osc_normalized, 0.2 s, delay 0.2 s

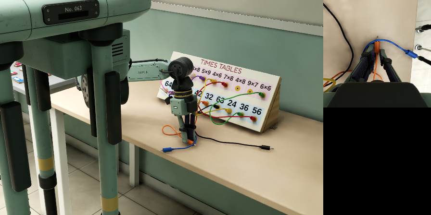R 530 -80 24, -2 -19 -98, -99 12 0, 13. Base. Camera -420 -721 636, 71 57 -40, 64 -77 3

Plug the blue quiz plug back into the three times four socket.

[0.000, 0.000, 0.000, 0.000, 0.000, 0.000, 1.00, 0.000, 0.000, 0.000]
